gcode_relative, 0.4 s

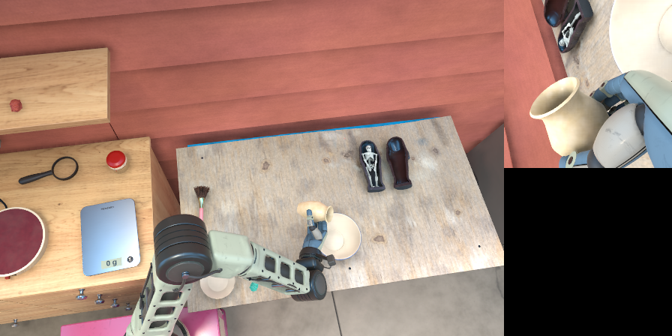R 555 -591 916, 96 6 28, 25 -62 -74, 52, tips 12 9 105, 18 74 105, 3 74 105, -11 72 102, -23 69 92. Camera 248 -341 2026, 39 -7 -92, -14 -99 2

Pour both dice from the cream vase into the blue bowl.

G91 G1 X-6.2 Y-5.3 Z0.6 A6.4 B-2.0 C-2.5 S37.0
